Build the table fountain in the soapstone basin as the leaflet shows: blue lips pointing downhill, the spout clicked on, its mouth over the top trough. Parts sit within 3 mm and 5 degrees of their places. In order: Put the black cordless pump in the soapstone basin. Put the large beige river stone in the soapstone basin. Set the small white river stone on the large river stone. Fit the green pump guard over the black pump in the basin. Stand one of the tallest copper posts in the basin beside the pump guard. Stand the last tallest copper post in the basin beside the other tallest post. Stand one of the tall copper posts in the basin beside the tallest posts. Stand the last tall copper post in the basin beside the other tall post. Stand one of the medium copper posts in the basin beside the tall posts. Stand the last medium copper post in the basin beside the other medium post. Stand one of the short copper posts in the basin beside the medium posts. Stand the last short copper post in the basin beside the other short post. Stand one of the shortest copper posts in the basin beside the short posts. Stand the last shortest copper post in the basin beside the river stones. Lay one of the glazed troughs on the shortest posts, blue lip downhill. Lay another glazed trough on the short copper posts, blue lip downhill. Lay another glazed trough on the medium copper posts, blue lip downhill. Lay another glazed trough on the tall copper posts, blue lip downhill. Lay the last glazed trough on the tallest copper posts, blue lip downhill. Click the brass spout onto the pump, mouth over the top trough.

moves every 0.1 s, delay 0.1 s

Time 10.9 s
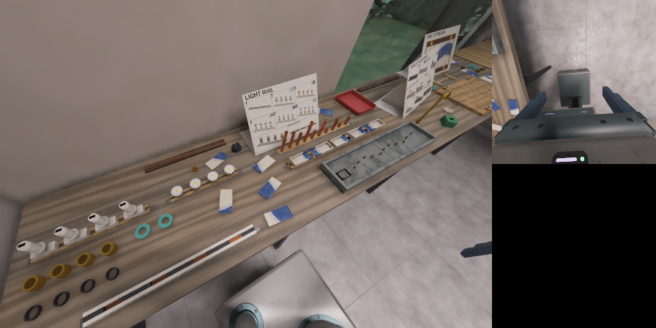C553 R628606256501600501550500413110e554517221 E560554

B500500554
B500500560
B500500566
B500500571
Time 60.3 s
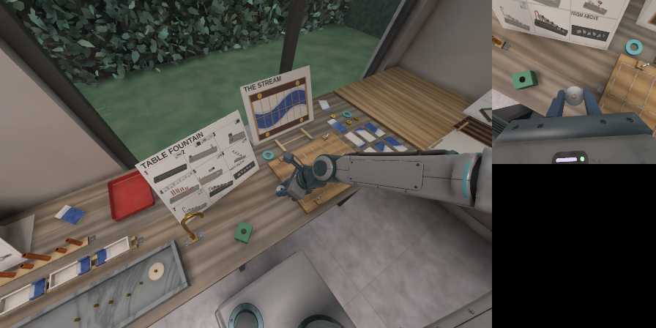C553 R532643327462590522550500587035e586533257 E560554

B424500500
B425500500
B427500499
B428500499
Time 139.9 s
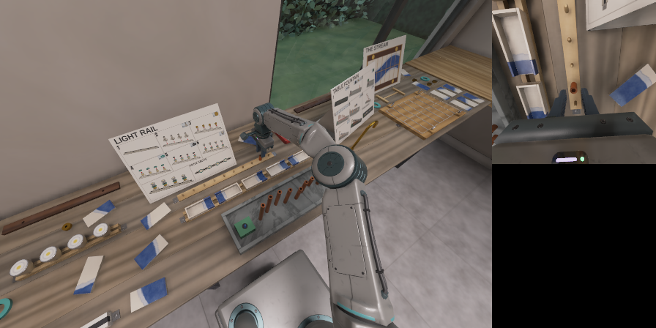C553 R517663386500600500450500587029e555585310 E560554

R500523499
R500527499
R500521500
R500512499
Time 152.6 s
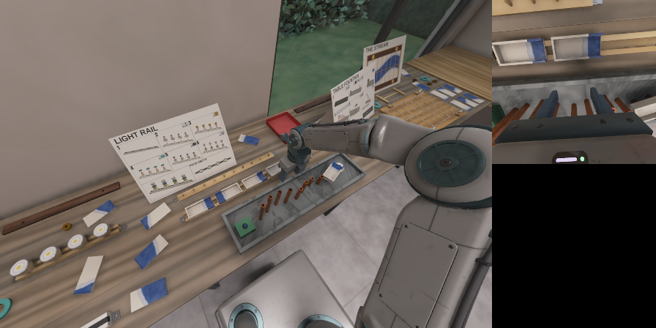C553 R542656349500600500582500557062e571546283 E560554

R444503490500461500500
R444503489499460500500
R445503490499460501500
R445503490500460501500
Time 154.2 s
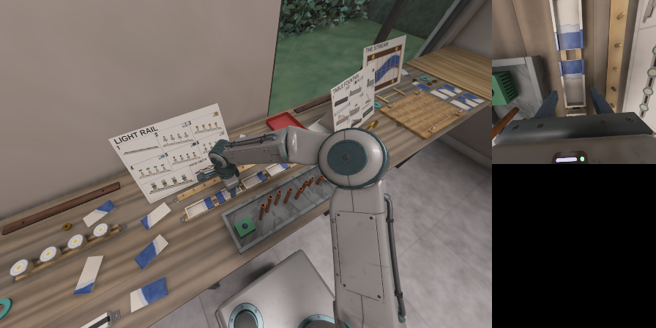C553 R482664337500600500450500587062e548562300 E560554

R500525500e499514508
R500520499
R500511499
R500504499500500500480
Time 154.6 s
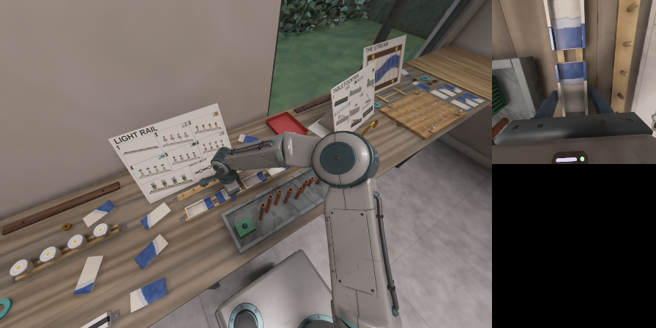C553 R482672337500600500450499587062e547566302 E560554

R500500500
hold
hold
R500497500
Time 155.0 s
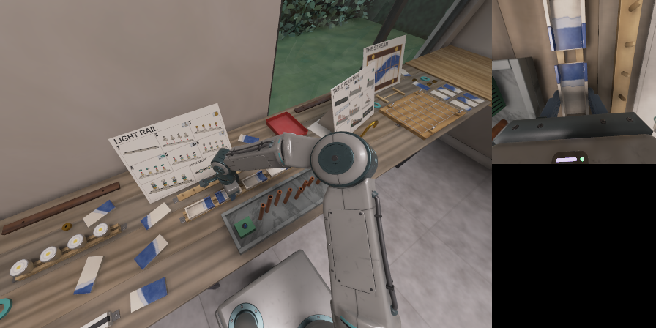C553 R482672337499600500450499587049e547566302 E560554

R501488500500501500500
R503477500500503500490
R510472501500511500500
R519473502500520500500
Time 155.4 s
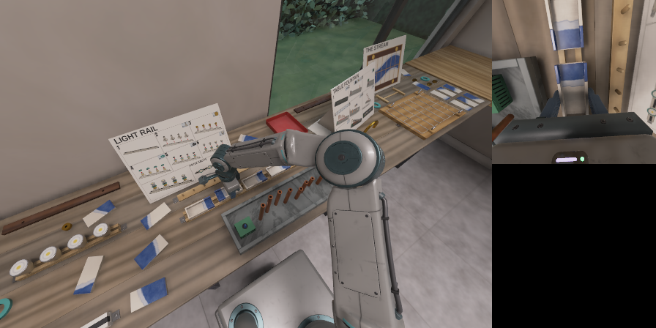C553 R483666337499600501453499588049e548564300 E560554

R527478503500528500500
R531483504500533500500
R534487504500536500500
R536490504499539500500
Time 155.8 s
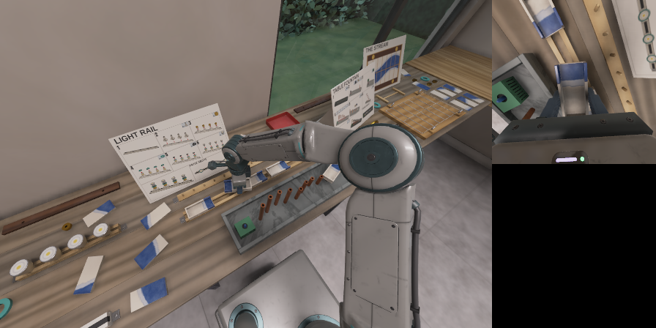C553 R494658339499600501494499600049e553554294 E560554

R538492504499540500500
R539492505500540500500
R539492505500541499500
R538491504500541499500e510488487
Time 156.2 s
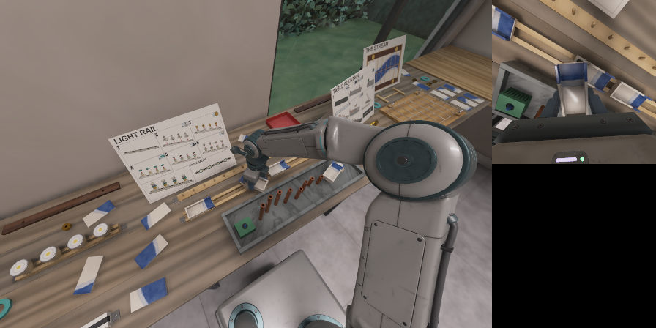C553 R510655341499600501550500586049e558547288 E560554

R538492504500541500500e510489487
R539492504500540500500e508489487
R538492505500540500500
R538492505500541499500
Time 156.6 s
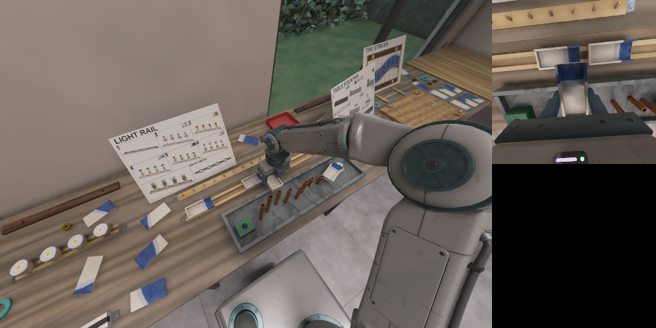C553 R528651343499600500593500536049e562541281 E560554

R539492505500541499500
R538492504500540500500
R538492504500540500500
R538492504500541500500
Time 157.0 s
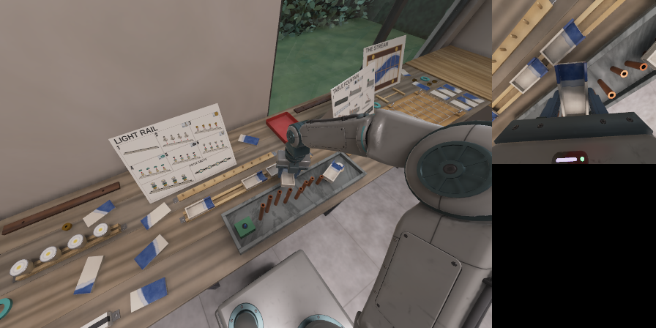C553 R542648345499600500599501484049e564539278 E560554

R538492504500541500500
R539492504500541499500
R539493505500540499500
R537494505500540500500
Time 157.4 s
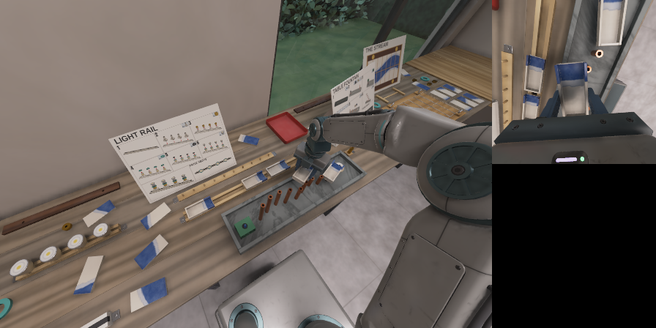C553 R559645347500600500572500431049e565537275 E560554

R535498504500538500500
R531504503500533499500
R522512502500523499500
R512516501500513500500
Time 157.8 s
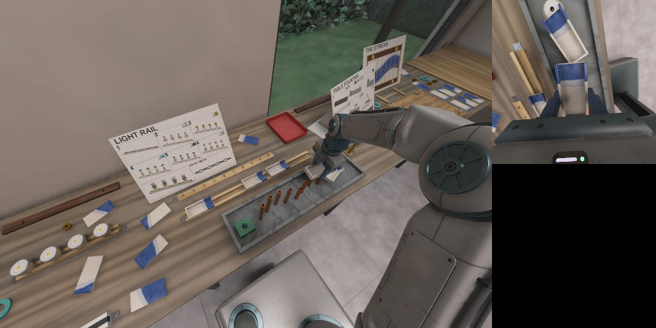C553 R573646349500600500529500404049e567538276 E560554

R506511500501506500500
hold
hold
hold
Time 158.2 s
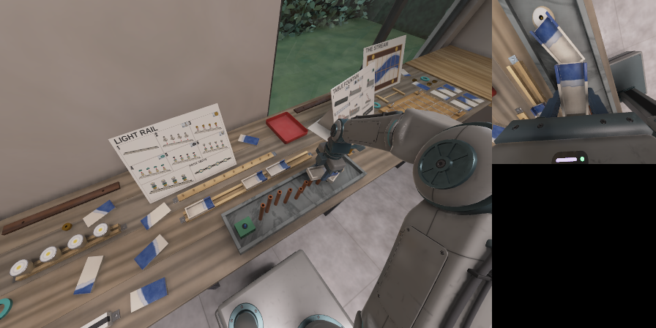C553 R575649349500600501521501402049e567540278 E560554

R499506500
R498511499
R499513499
R500511499
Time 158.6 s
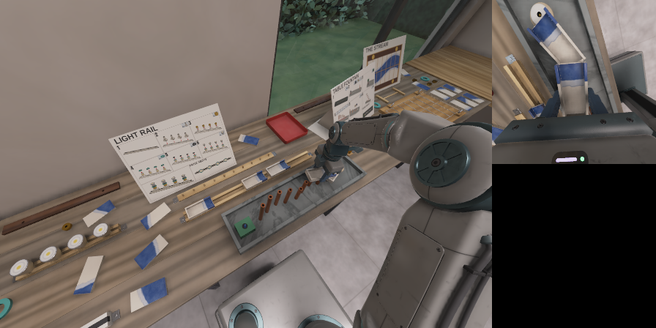C553 R574653349500600501521501402049e567541279 E560554

R500511500
R500510500
R500506500
hold
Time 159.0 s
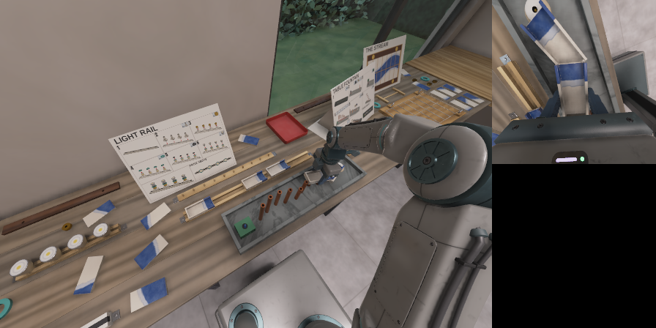C553 R574657349500600501521501402049e568543281 E560554

hold
R500501500499500500510
R500498500
R500489500
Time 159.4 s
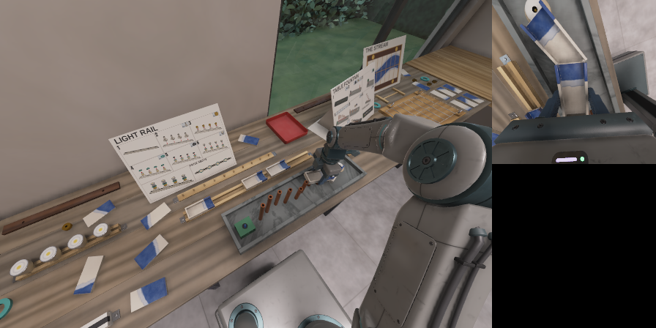C553 R574657349499600500521500402059e568543282 E560554

R498478500
R488476506500497500500
R474481513500494500500
R459492522500490500500
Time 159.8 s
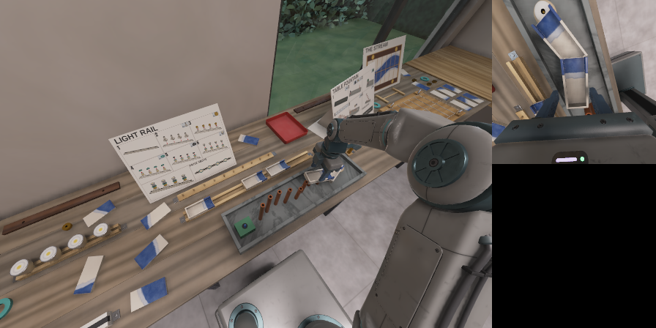C553 R571649351499600500524500403059e566541279 E560554

R449502527500488500503e485514518
R445510528500487500500
R447514528500488500500
R453520524500489500500
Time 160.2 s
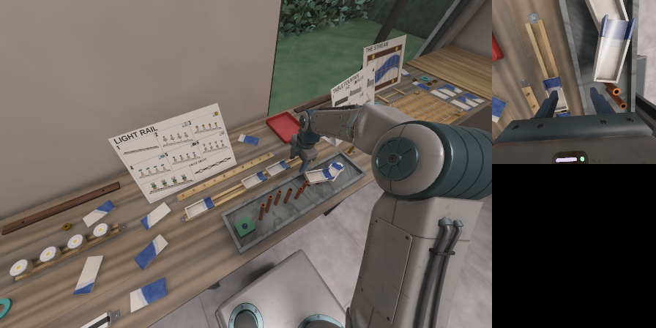C553 R547651363500600500542500409062e557548288 E560554

R461526519500491500500
R477528511500494500500
R490523505
R498513501
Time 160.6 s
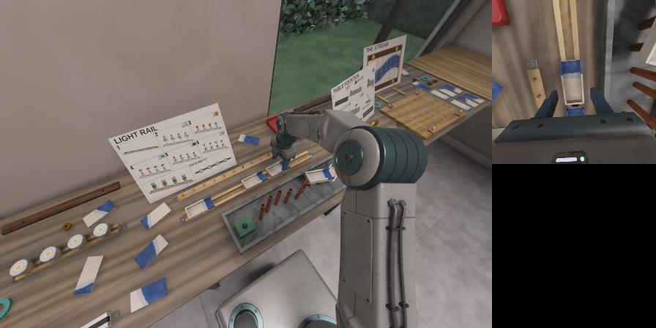C553 R536661368500600499550499413062e552557296 E560554

hold
hold
hold
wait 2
R500511500
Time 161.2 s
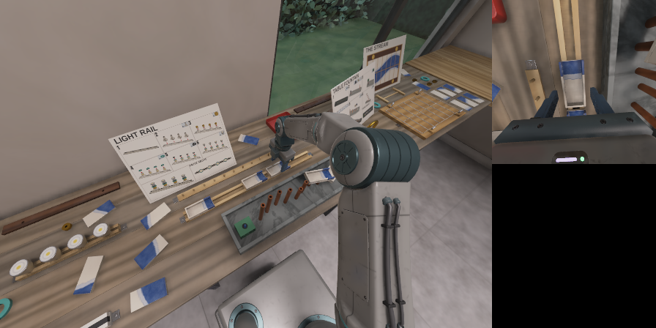C553 R536662369500600500550500413062e552557296 E560554

R501522500
R501526500
R500520500
R500511499
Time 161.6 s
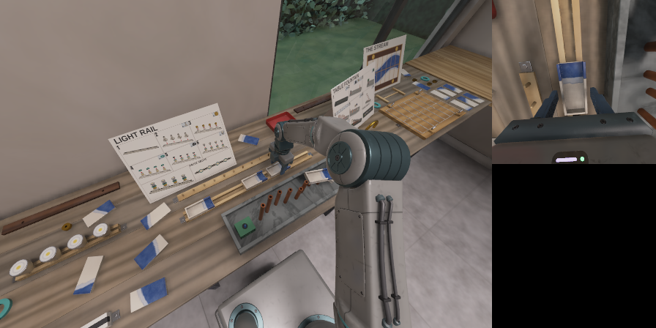C553 R536670369500600499550500413062e552561299 E560554

R500504500501500500480
hold
hold
hold
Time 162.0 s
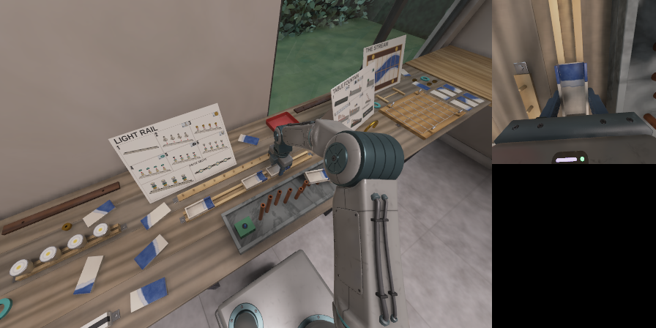C553 R536673369499600500550500413049e552562300 E560554

R500498499
R500489499500500499490
R501477499
R503469495500498500500
R507466489500497501500
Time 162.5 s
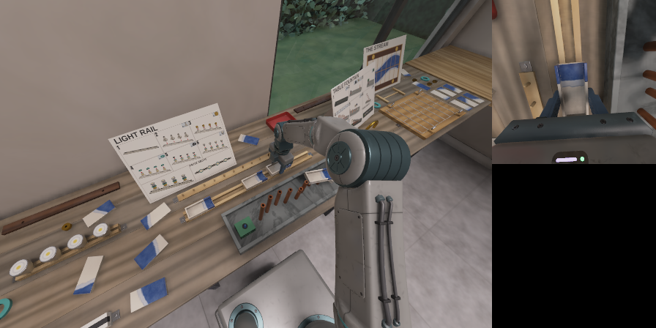C553 R536666368500600500550500413049e552560298 E560554

R513466480500495500500
R517468471499492500500
R523472462499489500500
R528475456499488501500
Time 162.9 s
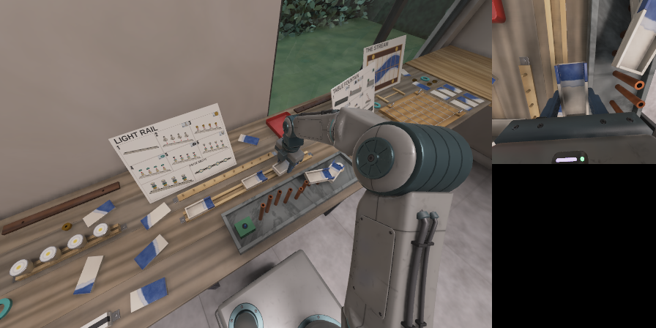C553 R544652356500600500560500420049e557544285 E560554

R528478453499488501500
R526480456500488500500
R520485466500490500500
R514490477499494500500
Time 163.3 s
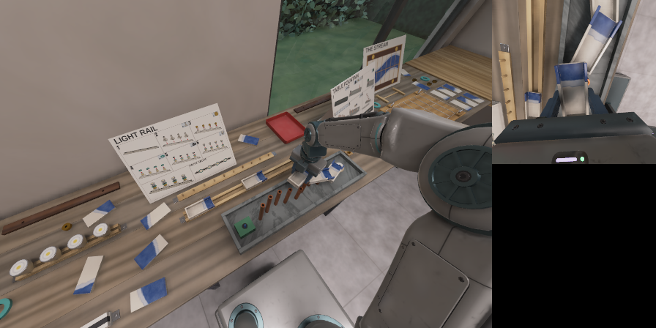C553 R554645340500600501572501430049e562535273 E560554

R507495489499497500500
hold
hold
R500500500
R500501499
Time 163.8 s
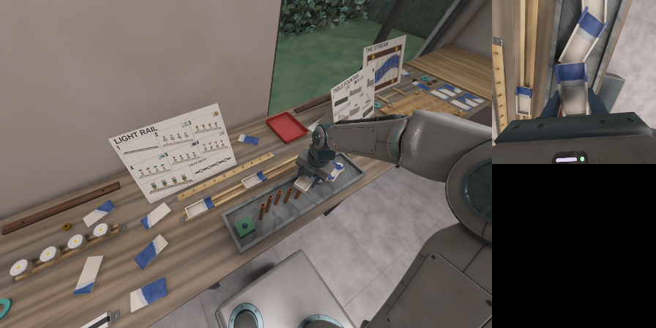C553 R556643336500600500574500433049e563531267 E560554

R500506499
R500511499
R500513500
R500512500
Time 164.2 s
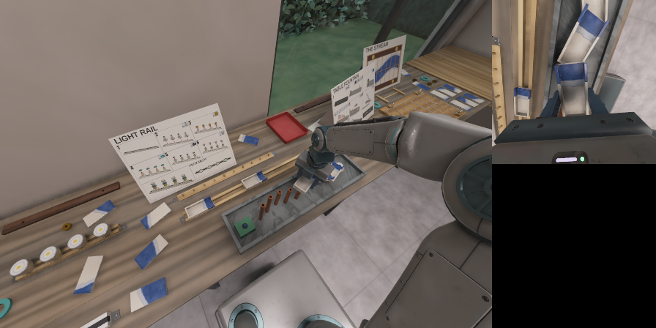C553 R556646336500600500574500433049e563532269 E560554

R500511499
R500510500
R500506500
hold
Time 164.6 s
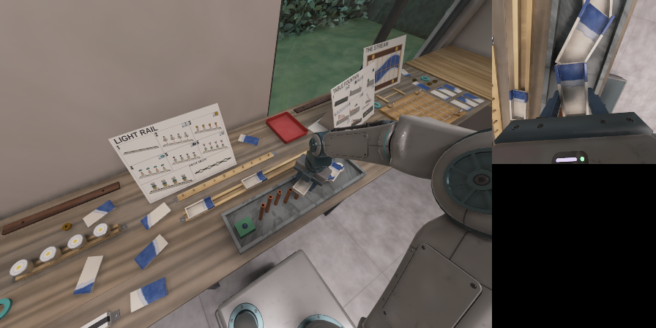C553 R556650336500600500574500433049e563534271 E560554

hold
R500501500500500500510
R500498500
R500489500
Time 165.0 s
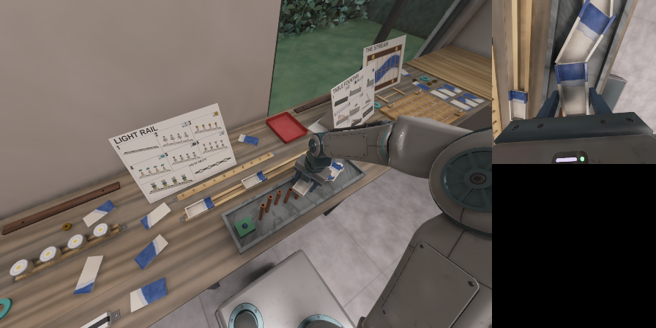C553 R556651336500600500574500433059e563534271 E560554

R498479500
R488477504500503500500
R474482509500505500500
R459493515500508500500e486504510
